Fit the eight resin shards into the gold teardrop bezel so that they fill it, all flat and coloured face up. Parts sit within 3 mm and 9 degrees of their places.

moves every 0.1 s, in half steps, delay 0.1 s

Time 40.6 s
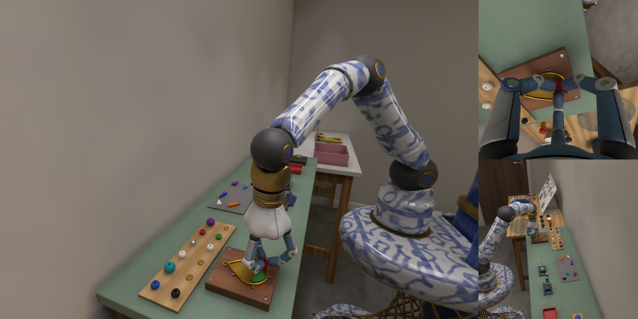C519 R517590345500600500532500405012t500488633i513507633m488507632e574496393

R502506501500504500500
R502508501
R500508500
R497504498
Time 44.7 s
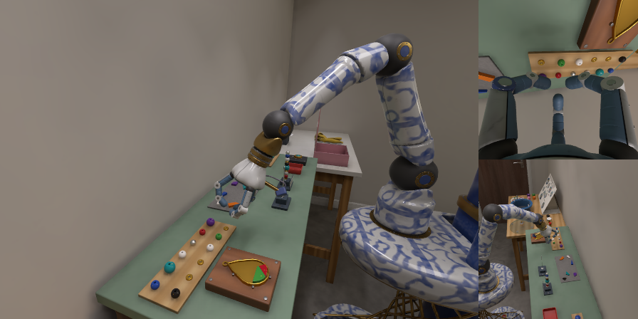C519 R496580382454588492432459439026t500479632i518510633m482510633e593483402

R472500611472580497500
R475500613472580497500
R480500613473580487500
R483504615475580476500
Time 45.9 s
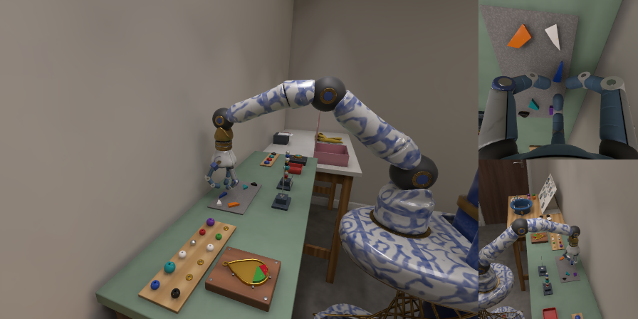C519 R488592438500600500429500571026t500479632i518510633m482510633e563507415

hold
hold
hold
R500506500t500501500i499499499m501499499
R500514500t500503499i496498498m504498498
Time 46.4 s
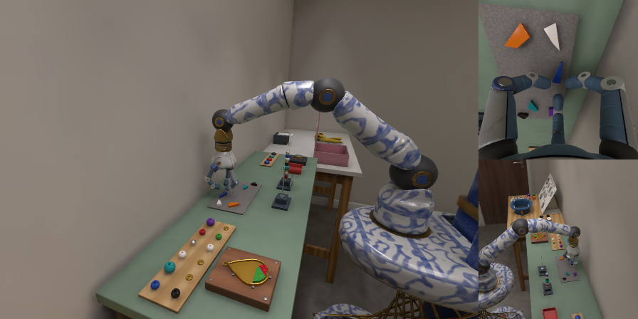C519 R488593438500600500429500571026t500479632i518510633m482510632e563507416

R500518500500498500500t500501500i499500500m501500500
R500518500t500502499i497498499m503499499
R500516500t500501501i500500501m500500501
R500512500t500501500i498499500m501499500
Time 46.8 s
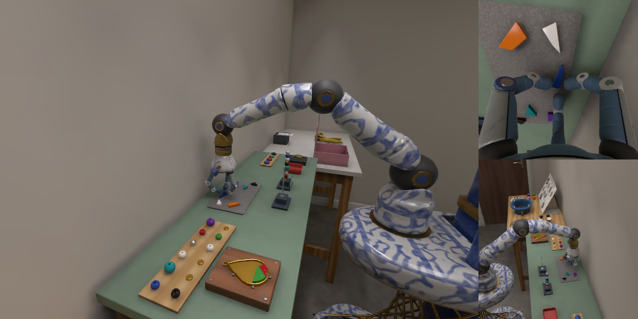C519 R488597438500600500429500570021t500481632i516509632m484509631e562508416

R500506500t500500501i500500501m500500501
hold
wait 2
Rt500505500i496497500m504498500
hold
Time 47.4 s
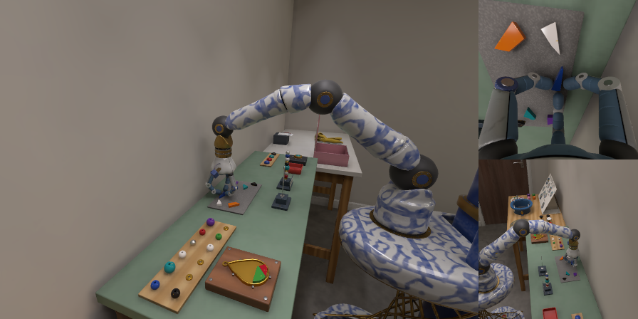C519 R488598438500600500429500570020t500482633i515509633m485509632e562509416

Rt500505500i495497500m504497500
Rt500505500i495498500m504497500
Rt500501499i498499499m501499499
Rt500502497i496497496m504498497
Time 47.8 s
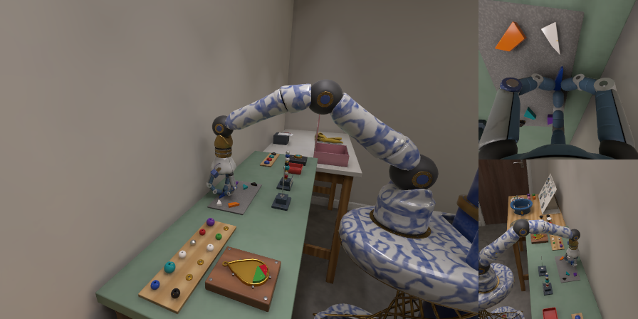C519 R488598438500600500429500570012t500486634i511507634m488507634e562509416

hold
Ri498497497
Rm502499498
hold
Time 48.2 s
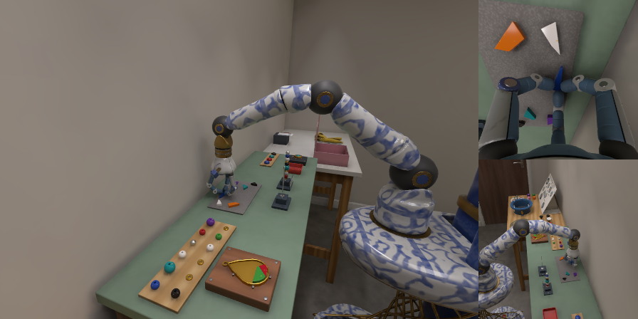C519 R488598438500600500429500570011t500485633i510507632m489507632e562509416

hold
R500492500i500496499
R501482498
R500466496502496504500
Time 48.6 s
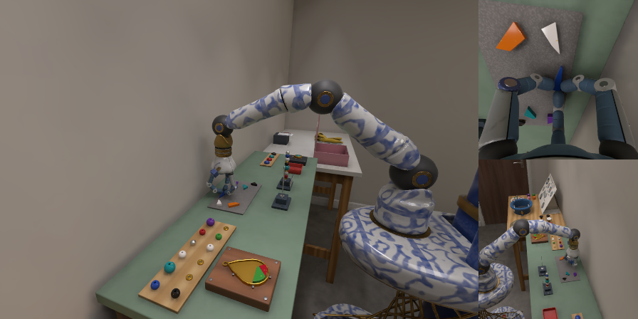C519 R488597438500600500429500570012t500485633i510507632m489507632e562509416

R499452490504490509500
R500452472507478520500
R498460452510462531500
R497468431516442540500
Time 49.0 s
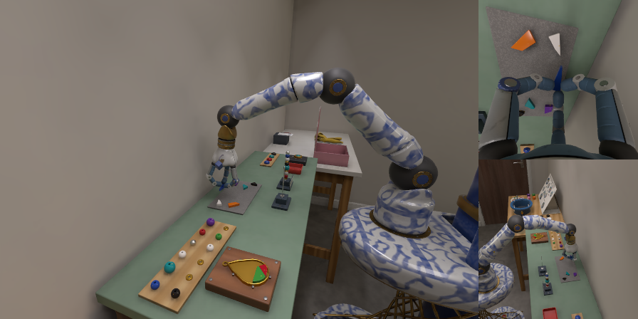C519 R487588434488599503421489560012t500485633i511507633m489507632e568501413

R498478413522428541500
R501488399527418537500i498496498m501499500
R502494394529416529500
R504498394529416517500
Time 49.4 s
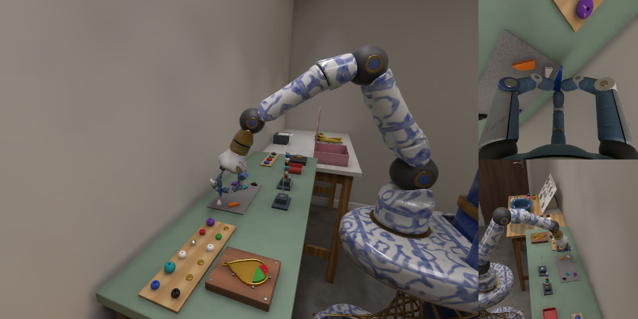C519 R486584414458590504410457504012t500485633i511507633m489507632e583488407

R508500396531416507500
R512500396534416501500
R515500395534414501500
R521500397531416502500
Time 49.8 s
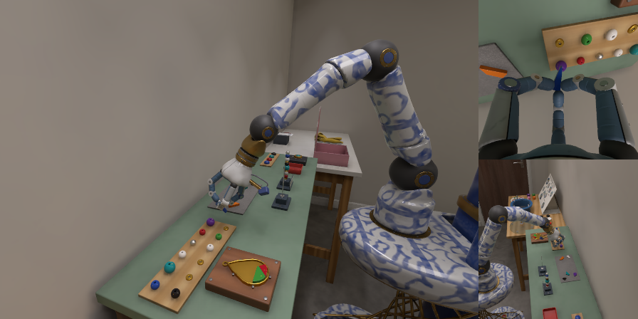C519 R489583390452588497432460439012t500485633i511507633m489507632e587486404

R525500401531418502500
R530498402532416505500
R532500403533416503500
R536502403534414494500
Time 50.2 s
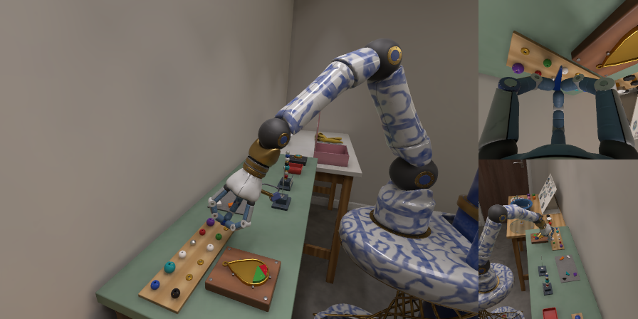C519 R495583367455588488486480403012t500485633i511507633m489507632e587486402

R539504407533416483500i499497499m500498500
R537506413535418472500m499499500
R537510422532422465500t500504497i499497498
R531516435527436465500i498497497m501499499
